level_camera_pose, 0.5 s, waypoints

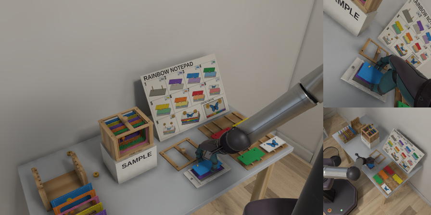R 163 771 722, 2 100 1, -54 0 84, 47, tips 15 14 125, 24 76 125, 6 76 125, -10 41 61, -22 41 55. Base. Camera 811, -1 57 82, 100 1 0
R541693431502600501446500584047t500500500i500500500m500500500r500500500l500500500 B500500500

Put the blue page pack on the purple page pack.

R541695431502600501447500585032t501505499i500497500m500498500
